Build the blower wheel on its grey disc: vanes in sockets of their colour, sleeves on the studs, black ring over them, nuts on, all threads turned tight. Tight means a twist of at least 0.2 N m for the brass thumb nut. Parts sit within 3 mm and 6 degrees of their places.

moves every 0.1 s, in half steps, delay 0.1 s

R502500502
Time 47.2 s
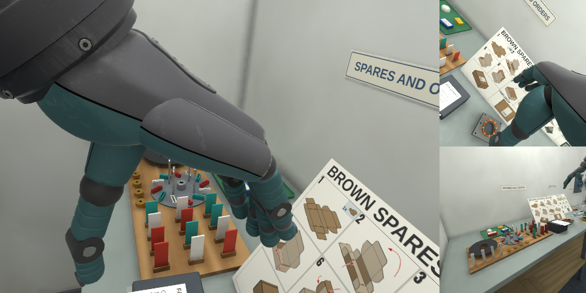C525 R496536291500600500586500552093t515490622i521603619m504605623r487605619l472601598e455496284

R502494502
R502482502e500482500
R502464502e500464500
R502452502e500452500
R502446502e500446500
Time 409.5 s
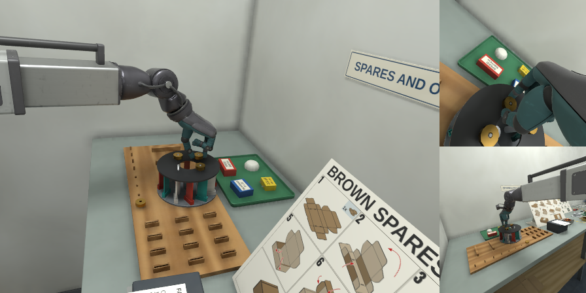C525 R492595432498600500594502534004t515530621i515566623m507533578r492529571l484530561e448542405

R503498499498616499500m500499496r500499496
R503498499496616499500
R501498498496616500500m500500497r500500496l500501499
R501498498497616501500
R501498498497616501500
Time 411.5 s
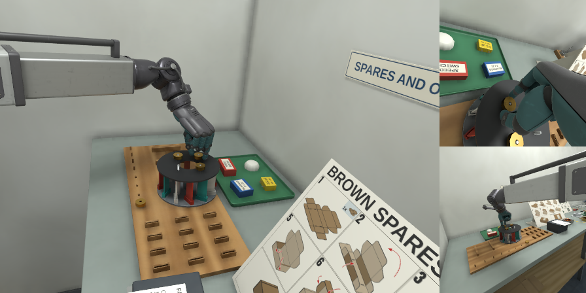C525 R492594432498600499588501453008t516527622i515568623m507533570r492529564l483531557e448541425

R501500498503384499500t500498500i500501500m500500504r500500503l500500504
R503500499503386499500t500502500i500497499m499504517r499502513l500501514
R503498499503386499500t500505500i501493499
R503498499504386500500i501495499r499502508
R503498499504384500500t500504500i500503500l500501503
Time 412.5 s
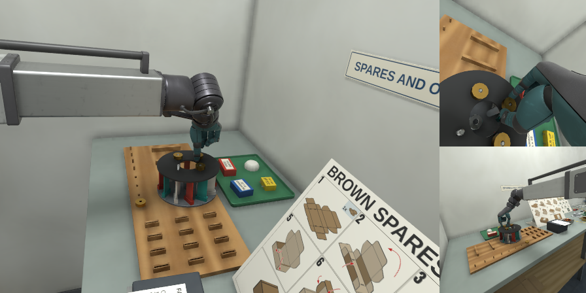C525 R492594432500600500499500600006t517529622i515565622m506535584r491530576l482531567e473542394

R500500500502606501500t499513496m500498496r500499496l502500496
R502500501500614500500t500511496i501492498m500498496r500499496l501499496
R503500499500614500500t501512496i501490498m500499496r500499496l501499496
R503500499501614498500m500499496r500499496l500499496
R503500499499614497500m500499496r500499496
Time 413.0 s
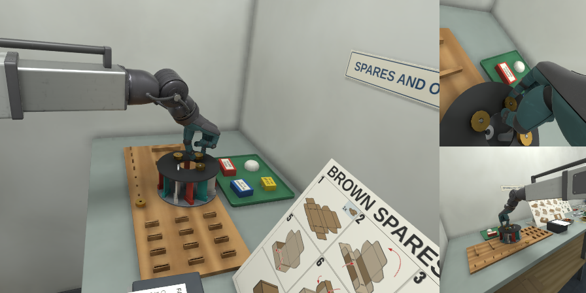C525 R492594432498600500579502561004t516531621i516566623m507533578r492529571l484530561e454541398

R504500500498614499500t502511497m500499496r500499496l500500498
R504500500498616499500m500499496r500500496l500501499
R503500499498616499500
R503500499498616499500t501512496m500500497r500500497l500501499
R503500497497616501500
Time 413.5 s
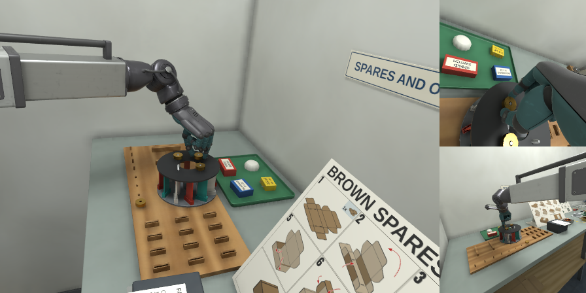C525 R492594432499600501593501463003t517530622i516566623m507532573r492528566l483531557e446542419

R501500496497616501500
R501500498497616501500m500501498r500501497
R501500498499616504500
R501500498499600504500t501509497i500493498m500500499r500500499
R501500498499522504500t500503499i500498499m500500501
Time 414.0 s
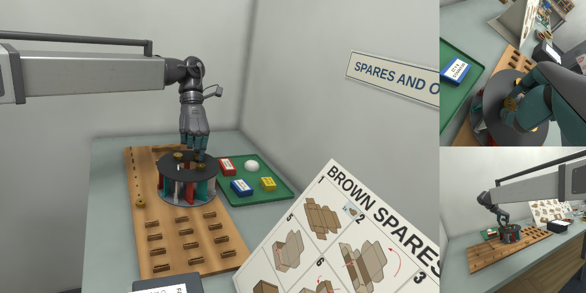C525 R492594432500600500526500403004t516530622i516565623m507533570r492529564l483531556e463542441

R501500498499440502500t500499500i500501500m500499501r500499501
R499498497502396501500
R499500497500386500500t499499500i500501500
R501500498500384500500t499499500
R500500500500384500500t499498500i500502500
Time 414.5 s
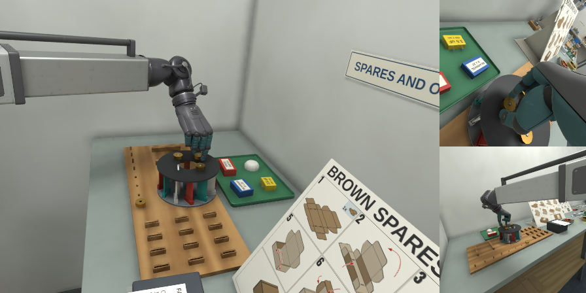C525 R492594432499600499569501428007t517528622i516567622m507532571r492528565l483531557e455542434

R502500501503382499500t500498500
R501500498503382499500t498502500i499503500m499505516r499503513l499501514
R501500498503384499500t499505500i499500500
R503500499503384499500i499500500
R504498500503386499500t500504500
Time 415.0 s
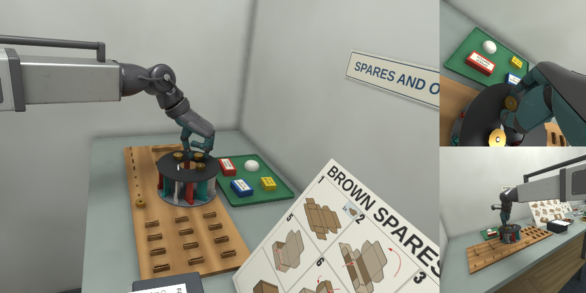C525 R492595432498600498597502523008t515529622i515570622m506536585r491530577l482531569e446542410

R505498498504384500500t500499500i500499500r500501500
R505498498504384500500t499499500
R504496500505400498500
R504496501504476500500
R503500499502558501500
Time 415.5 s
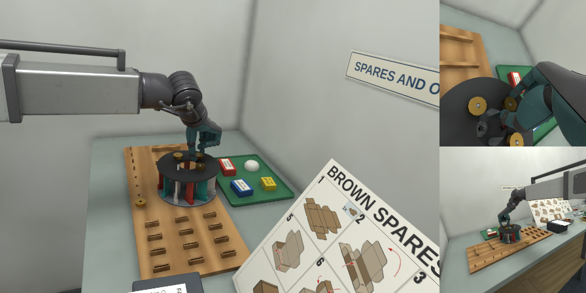C525 R492594432500600499541501591009t515528622i515569623m506537587r491532578l482532570e462542394

R500500500500602500500i500499500
R502498501501614498500
R502498501501616498500
R502498501501616498500i500499500
R504498501499616497500t500503499i500501500
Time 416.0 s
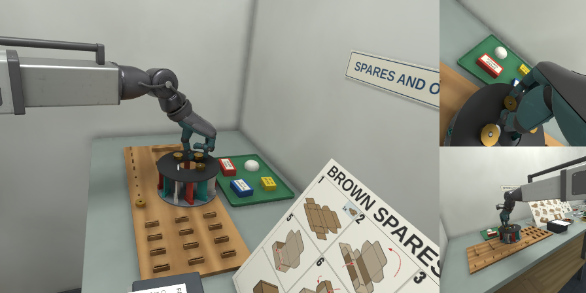C525 R492595432498600500597502523009t515529622i515568623m506537587r491532578l482532570e448542405

R504498501498614499500t501508498i501495500m500499498r500499497l501500499
R502498501498614499500t501513496i501490498m501498496r500499496l502499496
R503500499498616499500t502514496i502489498m501498496r500499496
R504500500497616501500t503515496i502488498m500498496r500499496l502499496
R502500501497614501500i501489498m500498496r500499496l502499496
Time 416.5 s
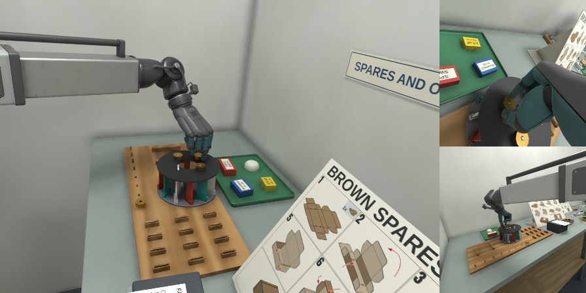C525 R492595432499600501577501436005t514531622i516566623m507535583r491531575l483531567e450542429

R502500501497614501500t503515495m500498496r500499496l501499496
R503500499497608503500m500499496r500499496l501499496
R503500499499570504500t503514495m500499496r500499496
R503500497499528502500m500499496r500499496l500500498
Rm500499496r500499496
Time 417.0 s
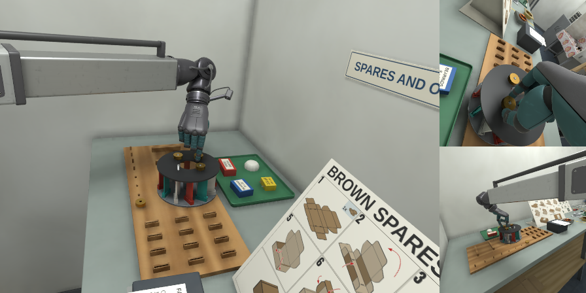C525 R492594432500600500496500400003t514531622i515566623m507533577r492529570l484529560e470542444

Rm500499496r500499496l500501499
R501500498499494502500t503511497i501492499r500500497
R503500497501460503500t501504499i500497500m500500501r500501500
R503500497502422501500t500499500i500501500m500501503r500500502l500500501
R501498496501402498500r500500502
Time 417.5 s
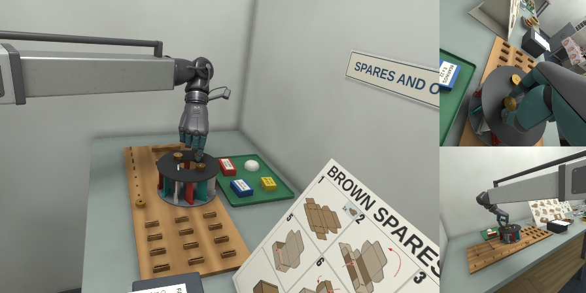C525 R492594432498600500514500401004t514530622i515567623m507532574r492529568l483530558e469542443

R501500498501398498500t499500500i500501500
R500500500500398500500t499500500i500501500
R501500498500398500500t500502500i500497500m499504511r499503509l499502512
R501500498501400498500i501494499
R501500498503400499500
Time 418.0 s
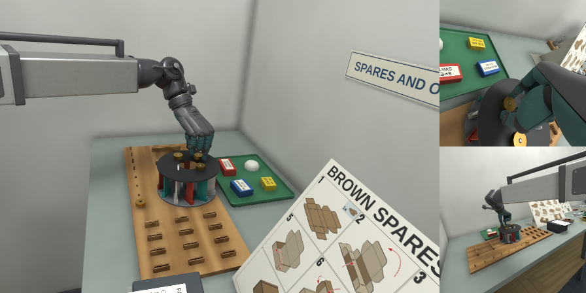C525 R492594432498600499582501443007t514528623i515567623m506533578r492529571l483530562e450542428

R502500501503398499500t501506498i500496499l500501503
R502500501503398499500t501511497i501492499m501499498r500499497l501500499
R502500501503398499500t501515495i502486497m501498496r500499496l502499496
R502498501503412499500i502485497m500498496r500499496
R502498501504480500500m500498496r500499496l502499496
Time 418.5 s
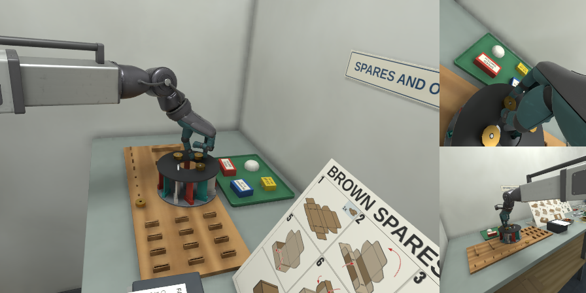C525 R492595432499600498596502529005t515531622i515566623m507535584r491531577l482531568e447542406

R502500501504552501500i502485497m500498496r500499496l501499496
R502500501502592501500m500499496r500499496l501499496
R502500501500602500500m500499496r500499496l501500497
R500500500498604499500t503514495i502486497m500499496r500499496l501500497
R500500500498604499500m500499496r500499496
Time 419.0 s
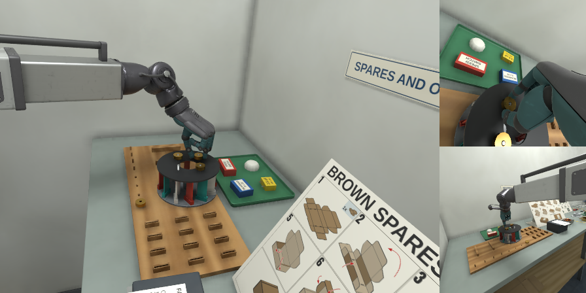C525 R492595432498600500600502494004t513530622i515565623m506533578r491529572l484530562e446542414

R500500500498604499500m500499496r500499496l500500498
R502500501498604499500m500499496r500499496l500501499
R502500501499602502500
R500498500499602502500i502487497m500500497r500500496l500501499
R500498500499602502500
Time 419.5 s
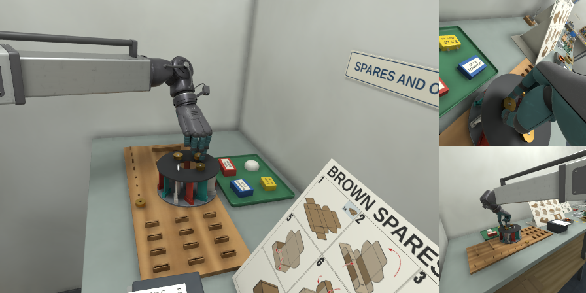C525 R492595432499600501549501413003t514530622i516564623m507532572r492528567l483530558e456542435

R502500501497590501500t502511497i501490498r500500498
R502498501497524501500t500504499i500496499m500500501r500500501
R503498499499450502500t500499500i500499500
R501500498501408503500i500499500
R500500500500400500500t500499500i501500500
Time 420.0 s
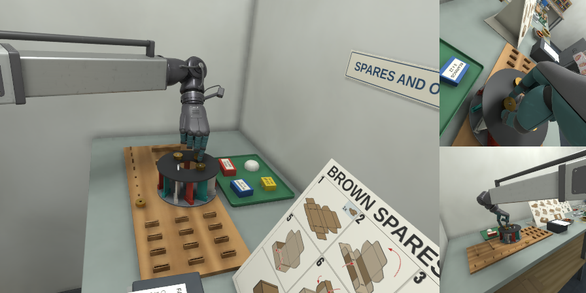C525 R492594432499600500531500405006t514528622i515566623m507532572r492528567l483531557e464542441

R500500500501398498500t499499500i500501500
R501500498501398498500t501504499i500497499m500504515r499503511l499502513
R503500499501398498500t502509498i501491499m500504513r500503509l499501512
R502500501503398499500t502514496i502486497m500502505r500501502l500501505
R503500499503398499500t501514496i502485497m500498496r500499496l501500496
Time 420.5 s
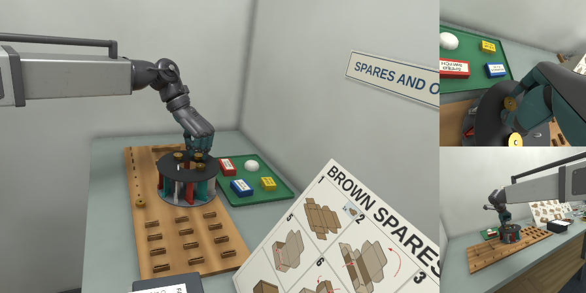C525 R492595432499600499594501467006t515530622i515566623m507535584r492531576l482532568e448542424

R501500498503398499500m500498496l502500496
R501500498503400499500m500499496r500499496l501500496
R503498499503412499500i502485497m500499496r500499496l501500496
R503498499502480501500m500499496r500499496
R503500499502554501500t499513496m500499496r500499496l501500496
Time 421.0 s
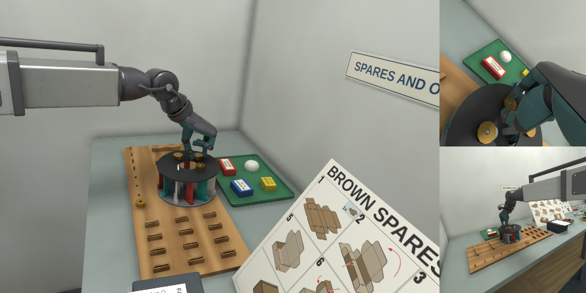C525 R492594432500600499589501546004t516530622i515565623m507533577r492529569l483531560e448542403

R500500500502592501500m500499496r500500496
R500500500500602500500
R503500499500604500500t501513495m500500497r500500497
R501500498500604500500
R501500498498604499500
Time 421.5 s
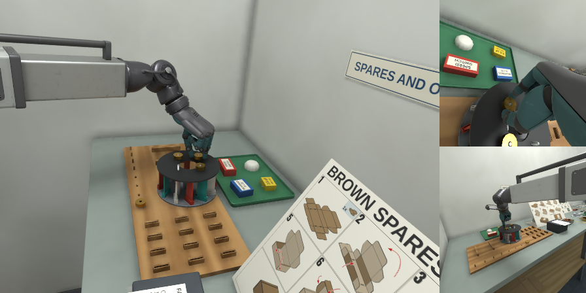C525 R492595432499600500597501476003t513530622i515565623m507532572r492528566l484531557e446542419

R500500500497604501500t502514495i502487497m500500498r500501498
R500500500499602502500
R500498500499600502500
R501498498499602502500
R500500500499596502500
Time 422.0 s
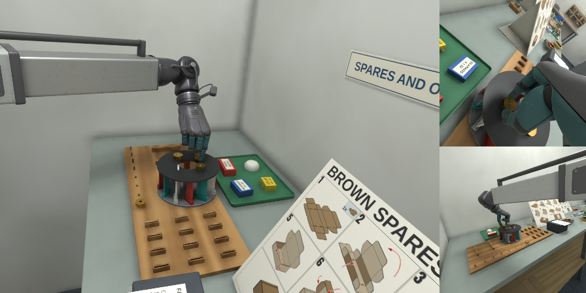C525 R492594432500600501531501405004t514530622i516565623m507532570r492529565l484531556e460542438

R500498500499560502500
R501498498499522502500
hold
R501498498499500502500
hold
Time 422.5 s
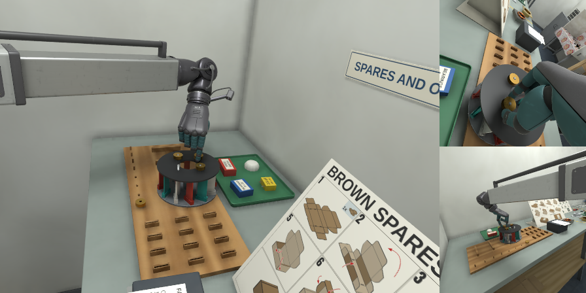C525 R492595432499600500496500400003t514530621i516565623m507532570r492529565l484531556e471542443

hold
R500500500500454500500t501510497i501489498
R501500498502408501500t500503499i500496499r500500499
R499498497501388498500t500499500i501500500r499500500
R501498498501386498500t500502500i500498500m499504517r499503513l499501514
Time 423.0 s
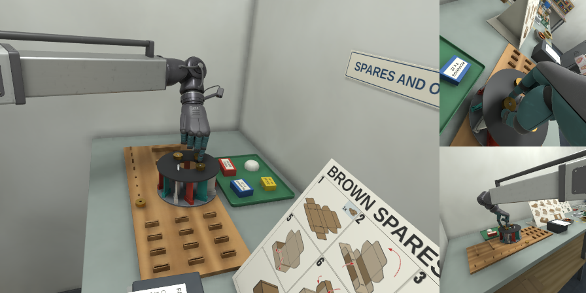C525 R492595432498600500526500403004t515530622i515565623m507532570r492529565l484531556e464542441

R500500500501384498500t501509498i501493499m499504515r499502511l499501513
R501500498501384498500t501514496i501487497m500502507r500501503l500500506
R500500500503384499500t501515495i502485497m500499496r500499496l501499496
R502500501503384499500m500498496l501499496
R503500499503386499500m500499496r500499496l501500496
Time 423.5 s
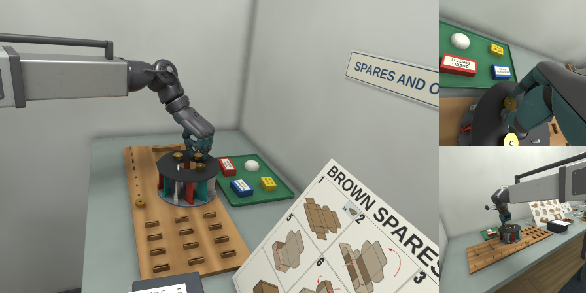C525 R492595432498600499596502472005t515530622i515566623m506534581r492530573l483531565e447542420

R503498499503400497500m500499496r500499496l501500496
R501498498503476497500
R501500498501558498500m500499496r500499496l500500497
R500500500500602500500m501499496r500499496l500500498
R500498500500614500500
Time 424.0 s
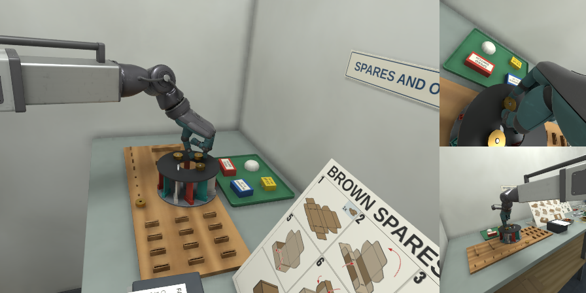C525 R492595432499600500600501503004t514530622i515565623m506533575r492528568l483531558e446542410

R500500500500616500500m500500496r500500497
R500500500498616499500
R500498500497616501500
R500498500497616501500
R500500500497614501500
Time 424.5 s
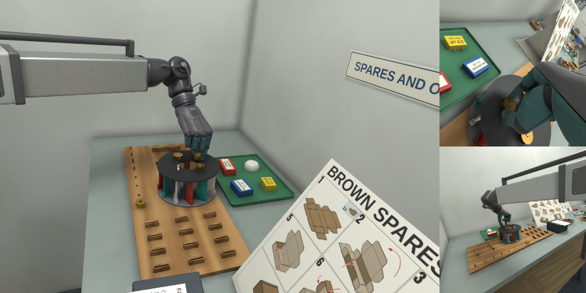C525 R492595432499600501562501422004t514530622i515564623m507533570r492528565l483531557e454542434

R500500500499606502500
R500498500499570502500
hold
hold
R500498500499500502500
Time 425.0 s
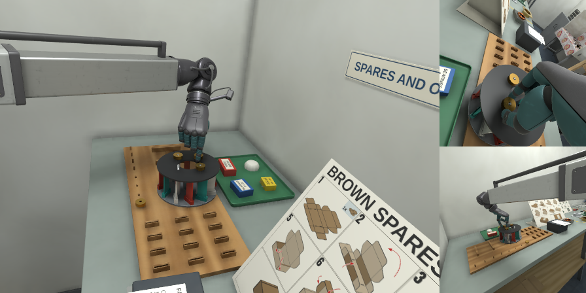C525 R492594432500600500496500400004t514530622i515564623m507533570r492528565l483531557e471542443

hold
Rt502511497i501490498
Rt501504499i501497499r500500499
Rt500499500i500501500r500500501
Rr499500500
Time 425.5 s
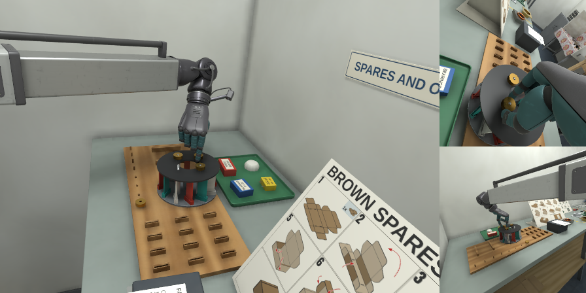C525 R492594432499600500496499400005t514529622i516566623m507533570r492528565l483531557e471542444

Rt500499500r500500499
Rt500499500i499500500r500500499
Rt500497500i500502500
Rt500494500i500506500m500500504r500500503l500500502
Rt501496500m500501507r500501506l499500505
Ri500503500m500502511l500499507
Rm500502509r499502507l500501510
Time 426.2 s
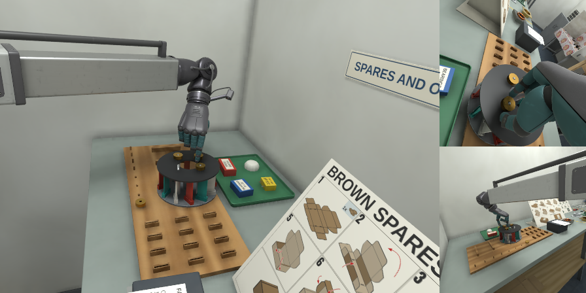C525 R492594432499600500496500400014t514524622i515572623m507533574r492528569l483531559e471542444

Rm500502506r499502506
hold
Rm499501503r500501502
Rm499501503l500501502
R501498498
R498482495500498500500m500501502l500501502
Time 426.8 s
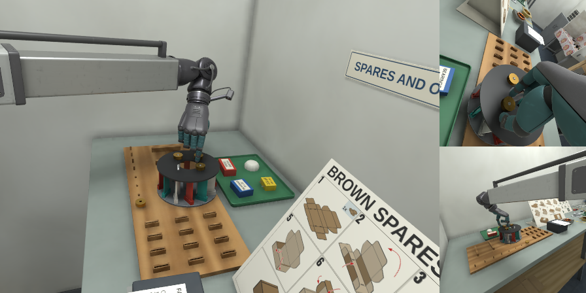C525 R492594432499600500496500400016t515523622i515572623m506536585r491531578l482532569e471542444

R490468487500496500500
R466472467500490500500
R442486445500484500500
R427500428500480500500
R422506424500478500500
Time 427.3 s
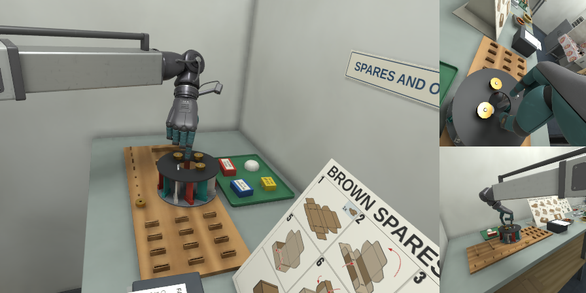C525 R483589424499600500505500400016t515523622i515572623m506536586r491531578l482532570e462538437

R421516423499476502500
R424526427499476502500
R433542435500478500500
R445554444500480500500
R462560461499484502500
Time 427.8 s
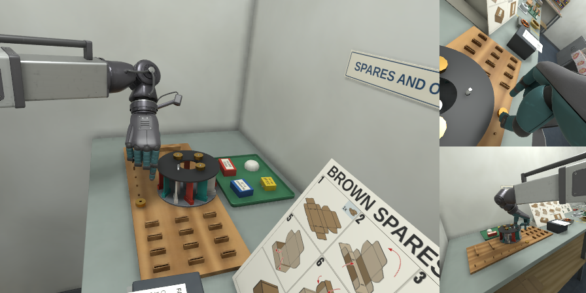C525 R464596405499600500525500403016t515523622i515572623m506536586r491531578l482532570e437542416

R477560476499488502500
R489550489500490500500
R498536495500494500500
R501520498
hold
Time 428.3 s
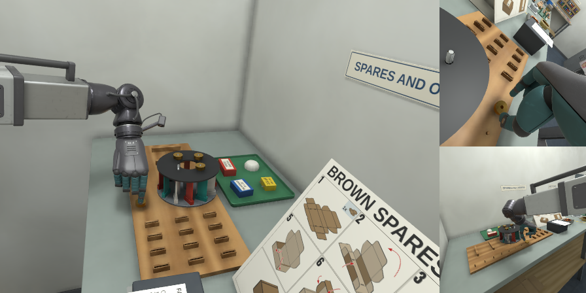C525 R459608401499600500534500406016t515523622i515572623m506536586r491531578l482532570e428553409

R502500501
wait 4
R503502499
hold
hold
R502500501
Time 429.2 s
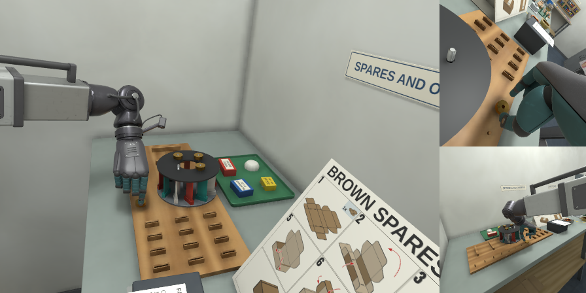C525 R459609401499600500534500406016t515523622i515572623m506536586r491531578l482532570e429554409

hold
R502506501
R502516501500498500500
R504522501
R502524501
R502518501
hold
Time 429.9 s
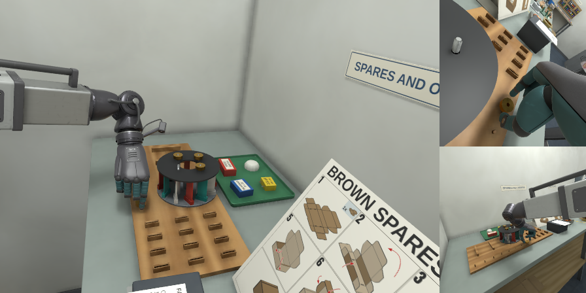C525 R459613401499600500535500406016t515523622i515572623m506536586r491531578l482532570e429557410

hold
Rt500501500i500501500
Rt500505500i500498500
hold
Rt500504500
Rt500504500i500497500
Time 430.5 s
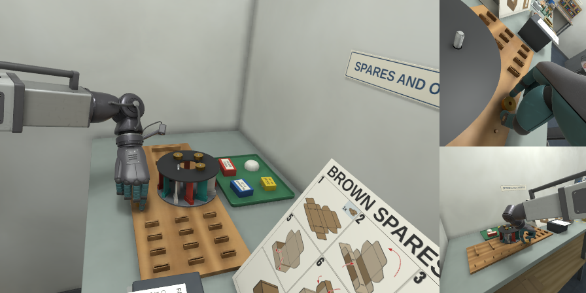C525 R459614401499600500535500406011t515527622i516571623m506536586r491531578l482532570e429558410

Rt500504500
Rt500504500i500497500
Rt500499500i500497500
Rt500502499i500499500
Rt500507498i500494499m500499498r500499497l500500499
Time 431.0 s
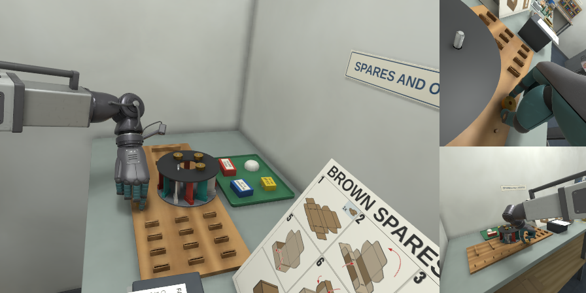C525 R459614401499600500535500406008t515529622i515568623m506536586r491531578l482532570e429558410

Rt501512496i501490498m500498496r500499496l501499496
Rm500498496r500499496l502499496
Rt501511497m500498496r500499496l502499496
Rm500498496r500499496l501500496
Rm500499496r500499496l501499496
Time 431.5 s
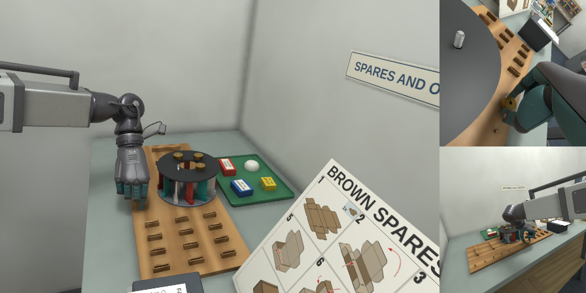C525 R459614401499600500535500406004t515531622i515567623m506534582r492530574l483531565e429558410

Rm500499496r500499496l501499496
Rm501499496r500499496l501500496
R501496498m501499496r500499496
R503480499500496500500i501490499m500499496r500499496l500500498
R504460501500488500500m500499496r500499496l500500498
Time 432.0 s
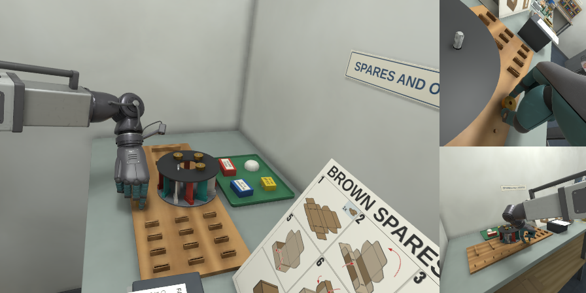C525 R459614401499600500535500406004t515531622i515567623m507532576r492528569l484531559e428558410

R507442503500476500500
R510436506500466500500m500500497r500500497l500501499
R518436509500462500500
R525442514500462500500
R533452520500462500500
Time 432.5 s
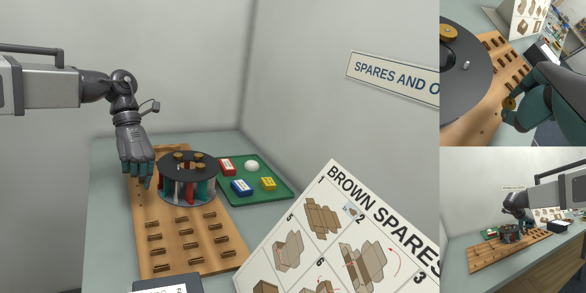C525 R462599403499600500558500418003t515531622i515567623m507532571r492528565l483531556e425546407

R540460524500462500500m500500499r500501498
R547468529501462498500
R550476531501462498500
R552486531500462500500
R552490531502466501500
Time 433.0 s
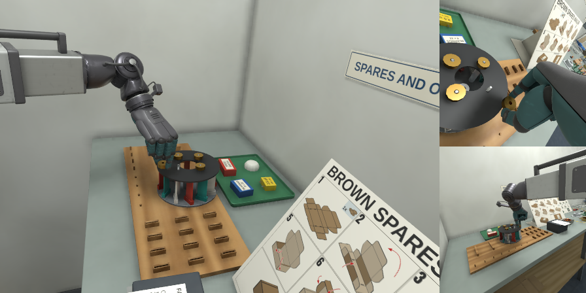C525 R471590410499600499580500440003t515531622i515567623m507532570r492529564l483531556e429538407

R543496528503474499500
R531502519501482498500
R516504508
hold
R502500501
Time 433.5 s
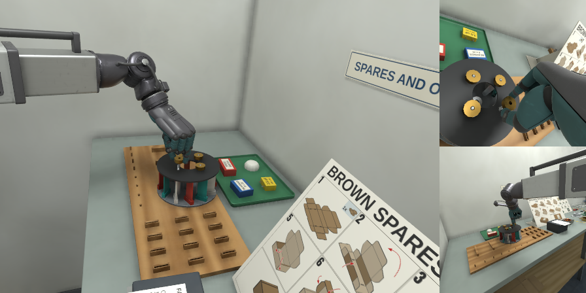C525 R481589416499600499591501458003t515531622i515567623m507532570r492529564l483531556e435537408

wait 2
R500504500
R498508499498500499500t500510496
R498510499
R500510500
R502510501
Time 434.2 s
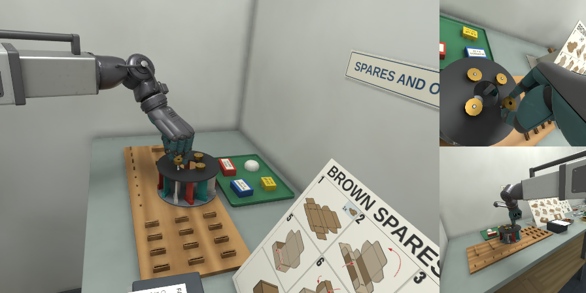C525 R480591416500600498591500458004t515531622i515566623m507532570r492529564l483531556e435539409

R503510499
R503510499
R503510499
R501508498
R501506498
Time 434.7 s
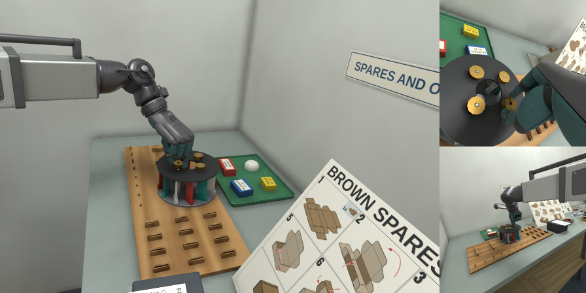C525 R480593416500600498591500458004t515530621i515566623m507532570r492529564l483531556e435541409

hold
R503500499
hold
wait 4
R503500499502534501500t500513497i502490498
R503500497504568501500t500514496i502489498
